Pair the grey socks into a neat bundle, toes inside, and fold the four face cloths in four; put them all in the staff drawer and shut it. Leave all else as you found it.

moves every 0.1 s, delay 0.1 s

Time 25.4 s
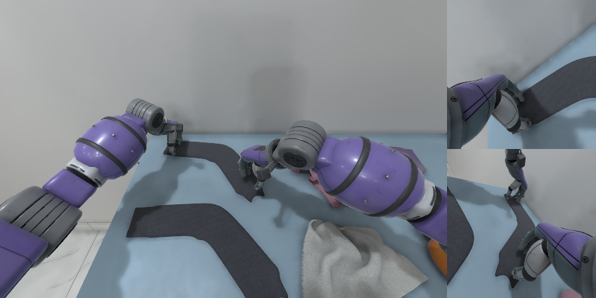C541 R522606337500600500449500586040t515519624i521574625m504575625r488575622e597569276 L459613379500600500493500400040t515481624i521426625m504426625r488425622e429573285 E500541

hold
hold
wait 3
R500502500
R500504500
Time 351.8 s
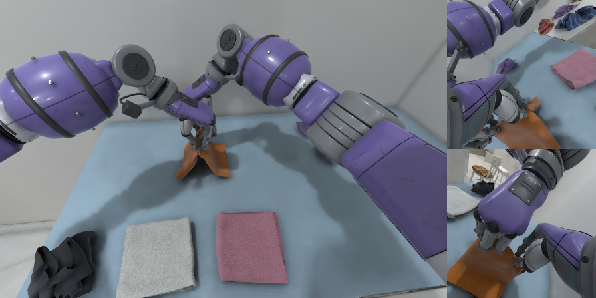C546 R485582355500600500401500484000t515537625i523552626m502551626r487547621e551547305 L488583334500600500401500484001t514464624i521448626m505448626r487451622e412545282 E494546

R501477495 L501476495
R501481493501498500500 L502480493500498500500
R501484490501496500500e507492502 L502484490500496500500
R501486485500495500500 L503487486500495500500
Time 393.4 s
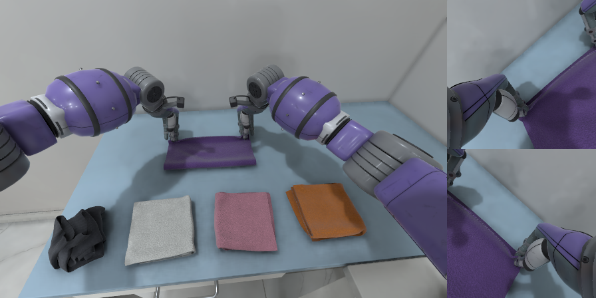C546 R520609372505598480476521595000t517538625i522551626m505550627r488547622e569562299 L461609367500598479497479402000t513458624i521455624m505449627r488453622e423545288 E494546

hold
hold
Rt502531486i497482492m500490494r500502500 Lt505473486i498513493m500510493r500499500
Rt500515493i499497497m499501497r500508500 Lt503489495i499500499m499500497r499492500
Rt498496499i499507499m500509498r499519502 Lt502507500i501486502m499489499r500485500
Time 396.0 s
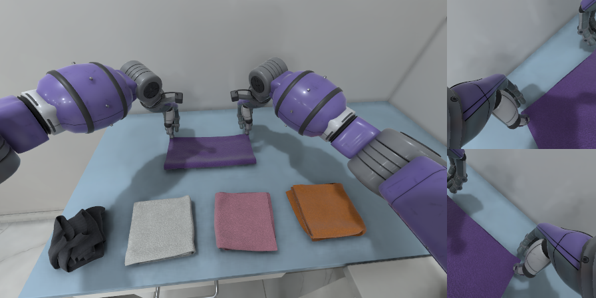C546 R520603374504599486476515596024t515527624i521566626m504566625r488567622e571561299 L460603368499599485496485401024t515473624i521434625m504433625r488433622e421543287 E494546

R500498501
L500500500
hold
hold
R499498500501498501500t500497500i500503500m500503500r500503500 L500498498500502500500t500503500i500497500m500497500r500497500e496495498
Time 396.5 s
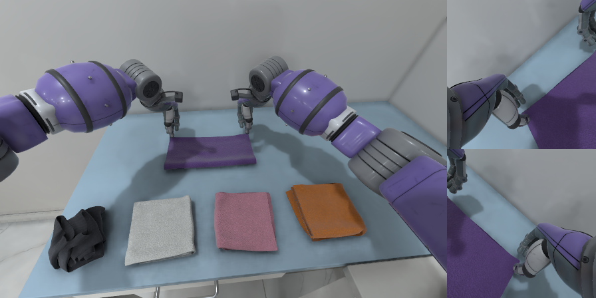C546 R520603374504599486476514596024t515527624i521566626m504566625r488567622e571561299 L460603368499599486496486401024t515473624i521434625m504433625r488433622e421543287 E494546

R499495499501495501500t500494500i500506500m500506500r500506500 L501495496501505500500t500506500i500494500m500494500r500494500
R498492498501492500500e506495500 L502492493501507500500
R497490498501489501500 L504490491502509499500
R496489497501486501500 L504489489502512499500
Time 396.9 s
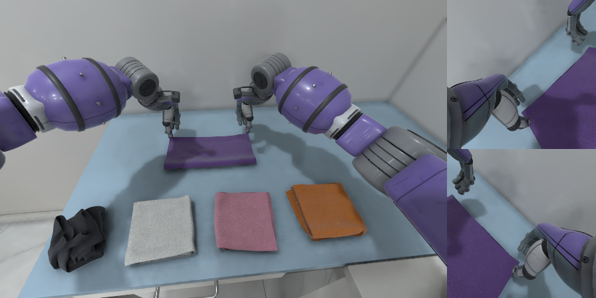C546 R519599373504599488465512593035t515522624i521572626m504572625r488572622e573559299 L461600366498599488486488402035t515478624i521428625m504428625r487428622e417541285 E494546

R495488497502485501500 L506488488502514499500
R495488497502484502500 L507488488502514499500
R495489497502484502500 L507489488502514499500
R494491497502484501500 L508491489501514499500
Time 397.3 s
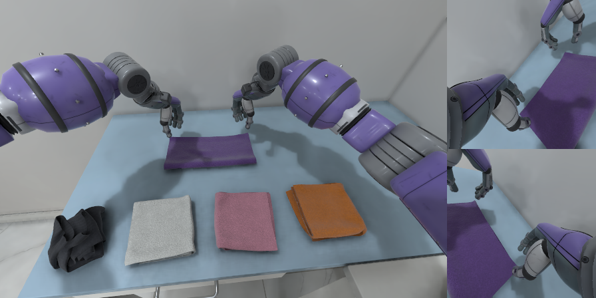C546 R517595372504600492444509583036t515522624i521572626m504572625r488573622e575558299 L464595361497600492466492406036t515478624i521428626m504428625r487427622e412540282 E494546

R493492497502484501500 L508492489501514499500
R492494497502484502500 L509494489502514499500
R492496497502484502500 L508496489502514499500
R493498497501485501500 L509499488501514499500
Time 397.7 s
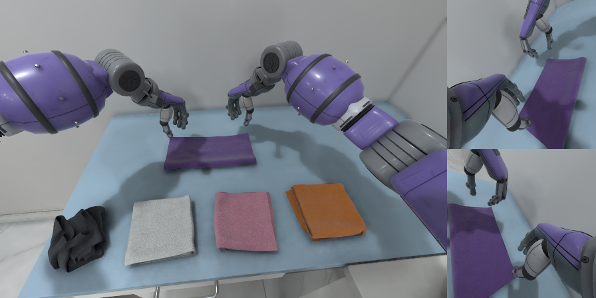C546 R514592371504600497426505567036t515522624i521572626m504572625r488573622e574558299 L468592356497600495447494415036t515478624i521428626m504428625r487427622e409540280 E494546

R493499497500485501500 L510500488501515499500e497500498
R492500497500486501500 L511500489501516499500e498500498
R491501496501486501500 L511500488501516499500e500502500
R491501496501486501500 L513501488500516499500
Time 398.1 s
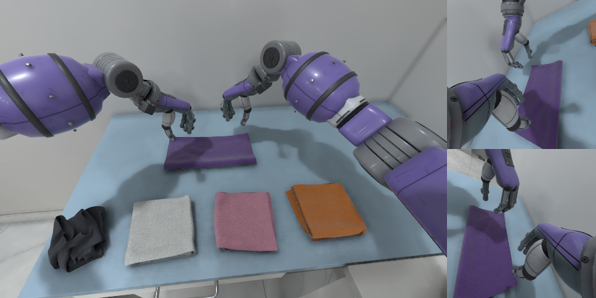C546 R510592369503600499413503549036t515522624i521572626m504572625r488573622e571557300 L472592351497600498428497430036t515478624i521428625m504428625r487427622e408541279 E494546

R491501496500486501500 L513500488500516499500
R490500497500486502500 L515501488500516499500
R489501497500486502500 L516502489500516499500
R488501497500486501500 L517501491500516498500
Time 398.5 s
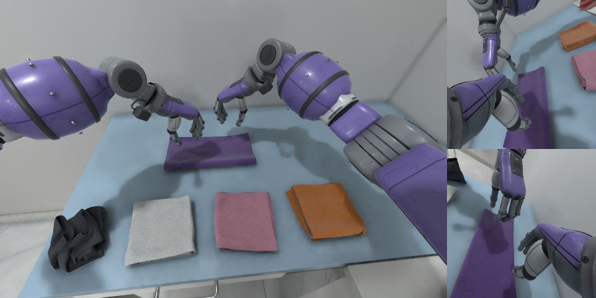C546 R506592368501600499404501530036t515522624i521572626m504572625r488573622e566556302 L479592346498600499414498449036t515478624i521428626m504428625r487427622e410543280 E494546

R487502497501486500500 L517501493501516498500
R485502497501486501500 L517503496501516499500
R484504498500486501500 L519504499500516499500
R479509498500485501500 L523509500500517500500
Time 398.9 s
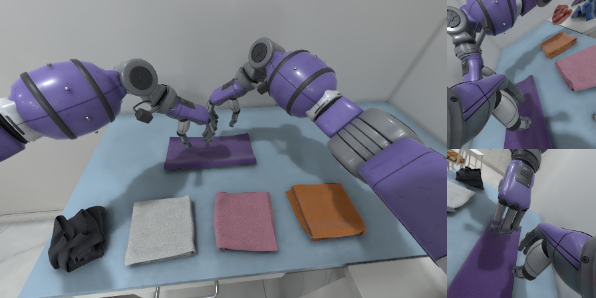C546 R500593367500600500400500509036t515522624i521572626m504572625r488573622e558554304 L487593344500600500404500472036t515478624i521428626m504428625r487427622e416545284 E494546

R476516498500485500500 L525516501500516500500
R481521498500488500500 L519522502500512500500e523509509
R491523500500493499500 L508523501500507500500
R498522500501497499500 L502521500
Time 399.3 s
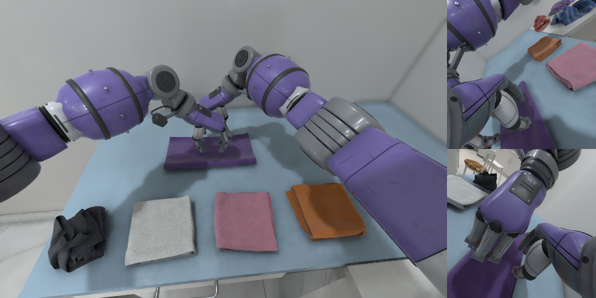C546 R492602366500600500400500491036t515522624i521572626m504572625r488573622e543550304 L494602345500600500401500490036t515478624i521428626m504427625r487427622e425550288 E494546

R499517500501499500500 L500518500
R501510500 L500510501
hold
L500500500
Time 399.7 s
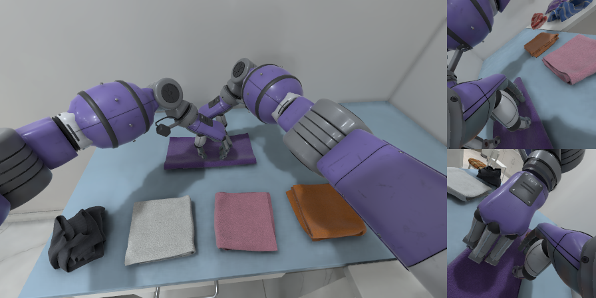C546 R492607366500600500400500490036t515522624i521572626m504572625r488573622e542552304 L494607345500600500400500490036t515478624i521428626m504427625r487427622e426552287 E494546

hold
hold
R500502501 L500502500
R500504501 L500504500
R499505500 L501505500
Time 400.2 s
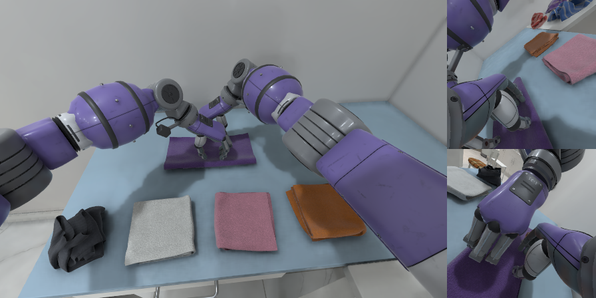C546 R492607366500600500400500490036t515522624i521572626m504572625r488573622e540551304 L494608345500600500401500490036t515478624i521428626m504427625r487427622e426553287 E494546

R499505500 L501505500
R500506500 L500506500
R500505500 L500506500
R500505500 L500505500
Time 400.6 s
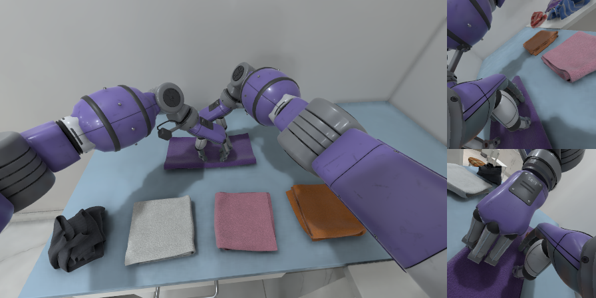C546 R492610366500600500400500490036t515522624i521572626m504572625r488573622e539551303 L494610345500600500401500490036t515478624i521428626m504427625r487427622e427554287 E494546

R500505500 L500505500
R500505500 L500505500
R500505499 L500505500
R500500500 L500500500
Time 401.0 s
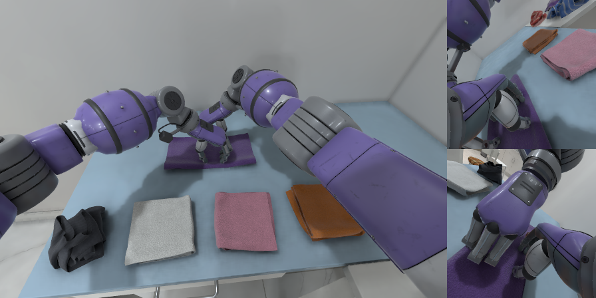C546 R492611366499600501400499490035t515521624i521572625m504572625r488573622e537550303 L495612345500600500401500490036t515479624i521428625m504428625r487427622e427555287 E494546

hold
Rm499501500
hold
hold
Ri499501500
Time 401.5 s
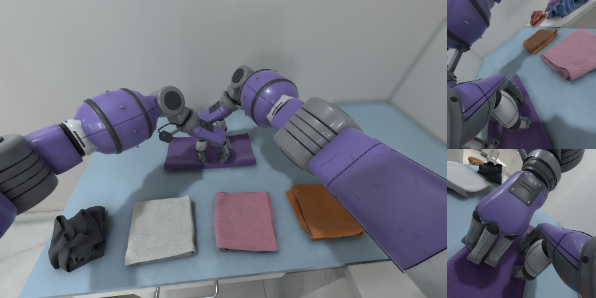C546 R492611366500600501400500490036t515521624i521572626m504572625r488573622e537551303 L495611345500600500401500490036t515479624i521428625m504428625r487427622e427555287 E494546

R501501501t500501501i500498500m500500501r500498500 Lt500498500i500502500m500501500r500502500
Rt500505501i500495500m500496501r500495500 L500501500t500495500i500505500m500505500r500505500
R500502500t500505500r500495500 L500502500r500505500
R500503500t500507500i500494500m500494500r500495500 L500503500t500495500i500505500m500505500r500505500
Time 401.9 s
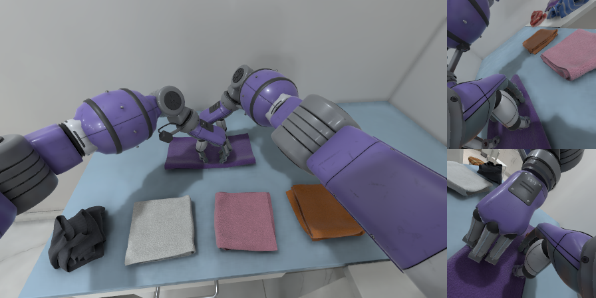C546 R492611366499600501400500490029t515525625i521569626m504569626r488569622e536550303 L495611345500600500401500490029t515475624i521432625m504431625r487431622e427555287 E494546

Rt500507500i500494500m500494500r500495500 L500503500t500496500i500505500m500505500r500505500
R500503499t500506500i500494500m500494500r500495500 Lt501496500i500505500m500505500r500505500
R500504499t500506500i500493500m500494500r500495500 Lt501496500i500506500m500505500r500505500
Rt500507500i500493500m500494500r500495500 L500504500t501496500i500506500m500505500r500505500
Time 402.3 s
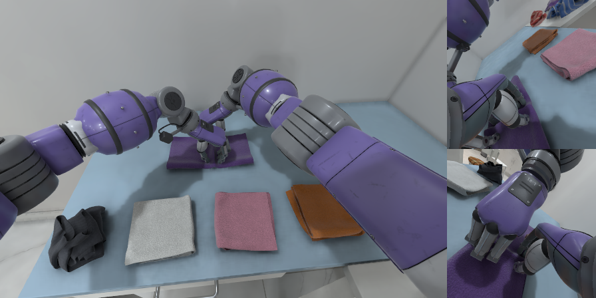C546 R492611366499600501400499490016t515531625i521562626m504562626r488563622e537550304 L495611345500600500401500490019t515471624i521437626m504437625r488437622e427555287 E494546

Ri500493500m500494500r500495500 Lt500496500i500506500m500505500r500505500
R501504500t500508499i500493499m500494499r500495500 Lt500495500i500506500m500505500r500505500
Rt500509499i500492499m500494499r500495500 Lt500495500i500506500m500505500r500505500
Rt500504499i500492499m500494500r500494500 Lt501494500i500507500m500505500r500505500
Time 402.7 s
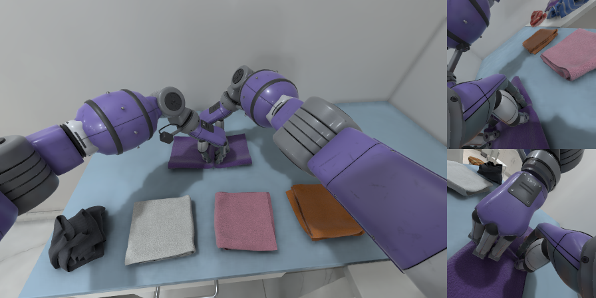C546 R492611366499600501400499490008t515534626i521557626m503557626r488556622e537550304 L495612345500600500401500490011t514469625i521443626m504443625r487444622e427555287 E494546

Ri500497499m501494500r500494500 Lt501493499i500507499m500505500r500506500
Rm501493499r500494500 Lt501492499i500509498m500506500r500506500
Rr500494500 Lt501497499i500505499m500506500r500506500
Rt501517495i499489497m500495497 Lm500507499r500505499
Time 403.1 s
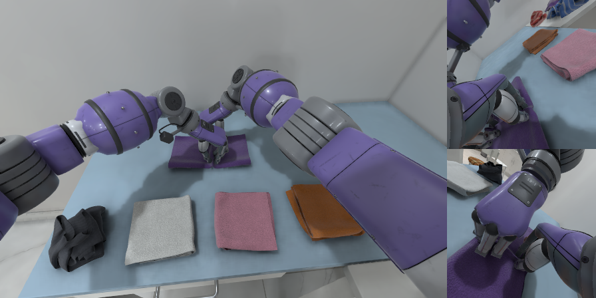C546 R492611366499600501400499490007t515533626i521556626m504554627r487549622e537550304 L495611345500600501401500490007t514469626i521448626m504446627r487450623e427555287 E494546

Rt502528489i498482494m500492495 L498504501t502484496i499509497m501505498
Rt504538482i498477490m501489493 Lt503471490i499514494m501507496
Ri498478490 L498504500t505460483i498520491m501509494
Li497520490m501510494
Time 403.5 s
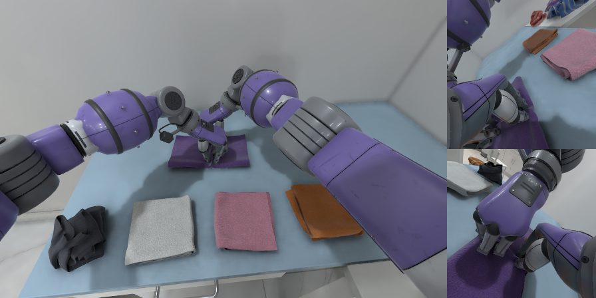C546 R492611366499600500400499490002t515536625i521553626m505553626r487547622e537550304 L495611345500600501400500490003t515467625i523450626m504448626r487452622e427555287 E494546

R501503501m500490495 Lt505462483m501511494
Li497520490
R501504500 Li497521490
hold
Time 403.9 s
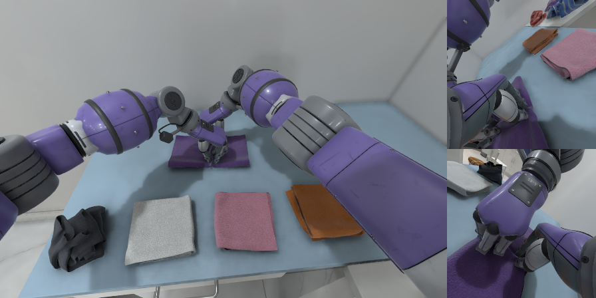C546 R492611366499600500400499490002t516536625i522553626m504553626r487547622e537550304 L495611345500600501401500490002t514466625i522449626m505448626r487452622e427555287 E494546

hold
hold
L499505499
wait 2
R501501501 L499502500
R501498501 L499499500
R500494501 L499495499
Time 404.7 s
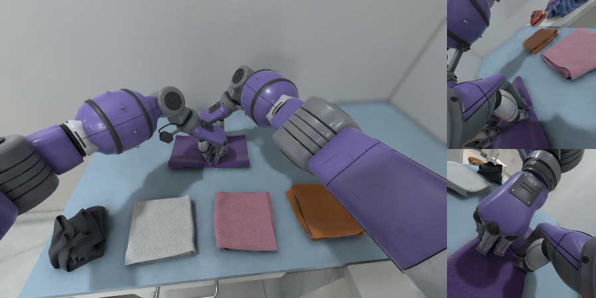C546 R492611366499600500400500490001t516537625i522553626m504553626r487547622e538550304 L495611345500600501401500490002t515466625i522450626m505448626r487452622e427555287 E494546

R500490500 L499490499
R500486500 L500485500
R501484500 L500483500
R500483500 L500483500
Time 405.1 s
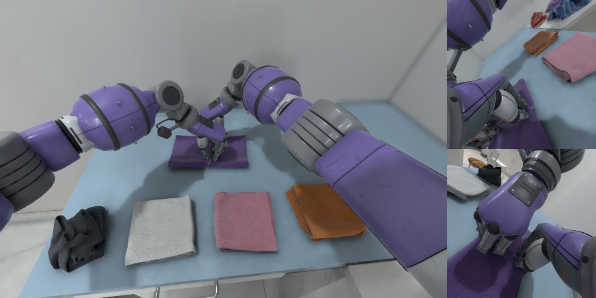C546 R492606366500600500400500490001t516537625i522553626m504553626r487547622e542551304 L494606345500600500401500490002t515466625i522450626m505448626r487451622e426552287 E494546

R500483500499500500500 L500483500
R500484500 L500484500
R500487500 L499487500499500500500
R500490500 L499490500
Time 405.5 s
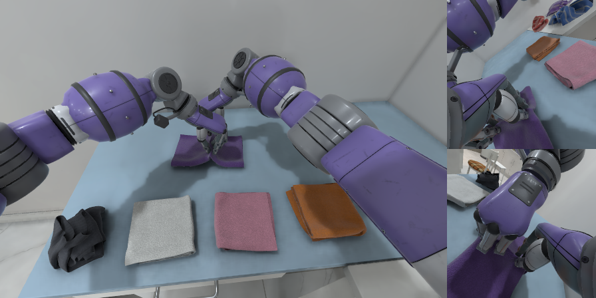C546 R493599366500600500400500490001t516537625i522553626m504553626r487547622e543550305 L494599345500600500400500490002t515466625i522450626m505448626r487452622e425550288 E494546

R500493500 L500493500
R500497500
L500499500
R500500500
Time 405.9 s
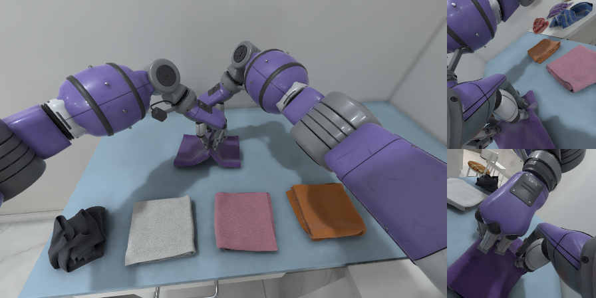C546 R492597366500600500400500490001t516537625i522553626m504553626r487547622e544549305 L494597345500600500400500490002t515466625i522450626m505448626r487452622e425549288 E494546

hold
hold
R500497500500499499500 L500497499
R500493500 L500493499
R500487500 L500487500
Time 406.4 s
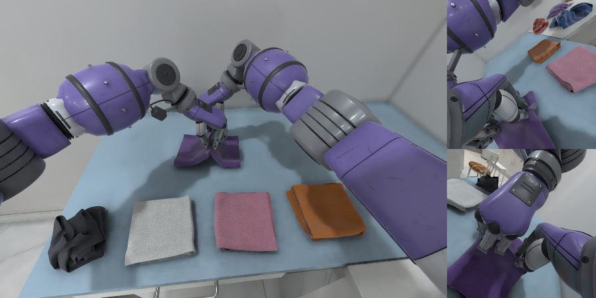C546 R492595366501600500401500489001t516537625i522553626m504553626r487547622e543548305 L494595345500600500400500490002t515466625i522450626m505448626r487452622e425548288 E494546

R501483500 L500483499e498488502
R501479499 L501479499
R501477499500499500500 L501477499500499500500
R501477499 L502476498
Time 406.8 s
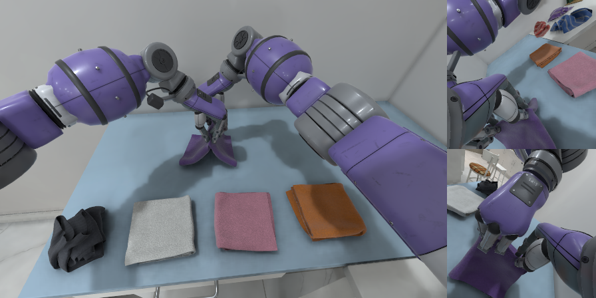C546 R493586366501600500401501489001t516537625i522553626m504553626r487547622e545545306 L495587345500600500401500490002t515466625i522450626m505448626r487452622e424543289 E494546

R502479498500499500500 L503479498500499500500
R503481497 L504481498
R503482497500499500500 L504482497
R505484496 L506483495500499500500
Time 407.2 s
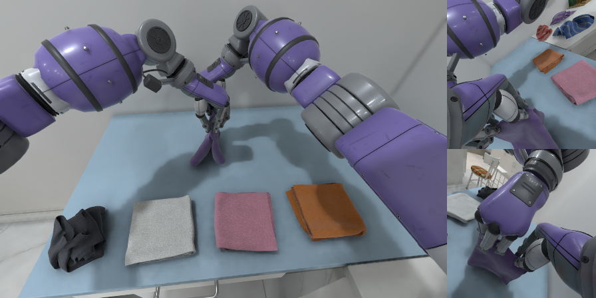C546 R494578365501600500401501488001t516537625i522553626m504553626r487547622e547542306 L496578344500600500401500489002t514466625i522450626m505448626r487452622e424539289 E494546

R509485494500498500500 L510485494500498500500
R514486491500498500500 L515487492500498500500
R518488489500498500500e524503499 L519488489500498500500e503490503
R519492489500498500500 L520492488500498500500
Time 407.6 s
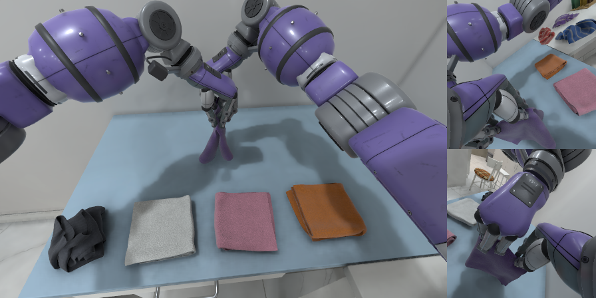C546 R499572361501600501401501485001t516537625i522553626m504553626r487547622e555543306 L502572341500600500401500486002t514466625i522450626m505448626r487452622e425536290 E494546

R520496489499498500500 L522495488500498500500
R520500489499497500500 L522499489500497500500
R521501490500496500500 L523501490500496500500
R516505492500497500500 L518505493
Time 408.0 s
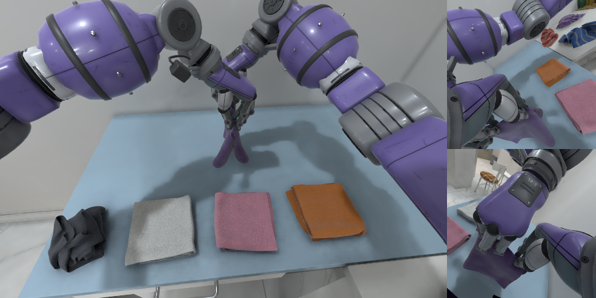C546 R508571356501600501402501481001t516537625i522553626m504553626r487547622e564547305 L512571336500600500402500481002t514466625i522450626m505448626r487452622e429534292 E494546

R510510496499498500500 L511509496500498500500
R504516499499498499500 L504515498500499499500
R500520500500499498500 L499519499500500498500
R492519499501500497500 L492518499500500497500e488510495
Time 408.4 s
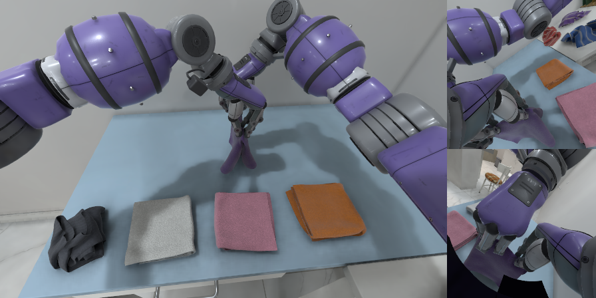C546 R510577355502600500402502479001t516537625i522553626m504553626r487547622e566550303 L515577335501600500402501480002t514466625i522450626m505448626r487452622e430538292 E494546

R484515497501500497500 L484515497501499496500
R480512496501500496500 L479512495501500495500
R479512495501500495500 L478512495501500495500
R479513496501500495500 L479514496501500495500
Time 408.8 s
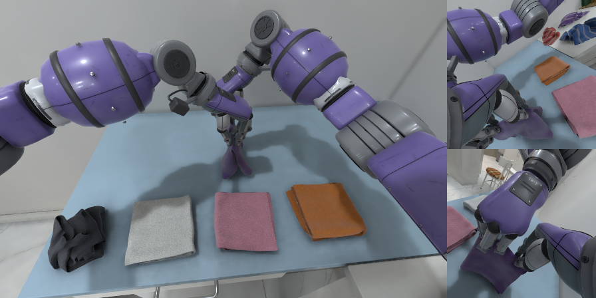C546 R503583354508600502403508479001t516537625i522553626m504553626r487547622e562552304 L507583333507600502402507480002t514465625i522450626m505448626r487452622e420542287 E494546

R480513496501500495500 L481513497501500495500
R482513496501500495500 L482512497501500495500
R485512497501500495500 L484511497501500496500
R489508498501500497500 L488509498500500497500
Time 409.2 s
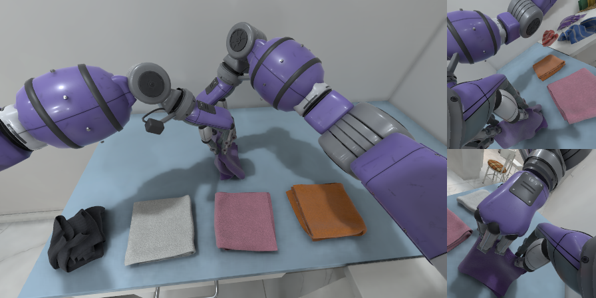C546 R495588352515599503403516480001t516537625i522553626m504553626r487547622e555553304 L499588332514599503403515480002t514465625i522450626m505448626r487452622e412548281 E494546

R492505499501500498500 L492506498500500497500
R495504499 L495503498
L498502499
hold
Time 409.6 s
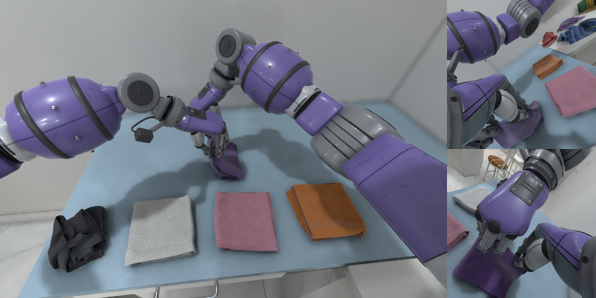C546 R493590352517598503404518480001t516537625i522553626m504553626r487547622e553554304 L497590331517598504404517480002t514465625i522450626m505448626r487452622e410550279 E494546

hold
hold
R500495500500499499500 L500495500
R501490500 L501490500
R501485500501500499500 L502485500500500499500e499491501
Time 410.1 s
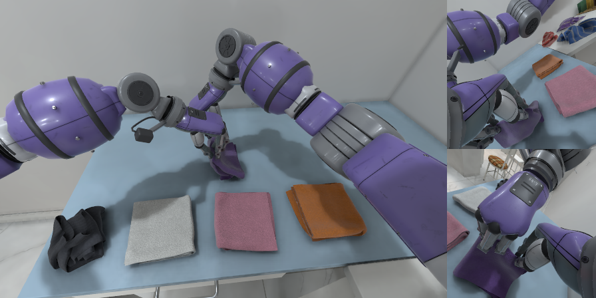C546 R493588352518598504404518479001t516537625i522553626m504553626r487547622e553552304 L497589331517599504403517480002t514465625i522450626m505448626r487452622e410549279 E494546

R503481501 L503481501500500498500
R505479501500500499500 L504479501
R507480502500500498500 L507480502500499498500
R509483502 L509483502
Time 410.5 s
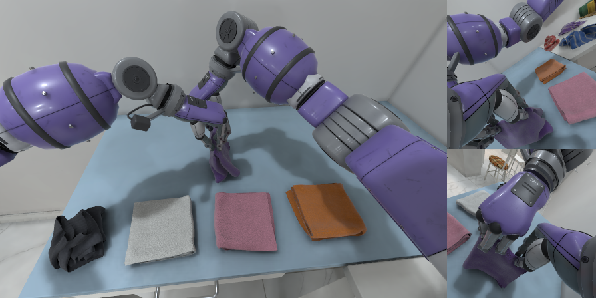C546 R495581352519598504404520479001t516537625i522553626m504553626r487547622e553548305 L499581332519598504404519480002t514465625i522450626m505448626r487452622e411546280 E494546

R511486502500500498500 L511486502501500498500
R515489503500500498500e508490502 L516488503
R519490505501500498500 L520490504500500498500
R523492505501500498500 L524493505500500498500
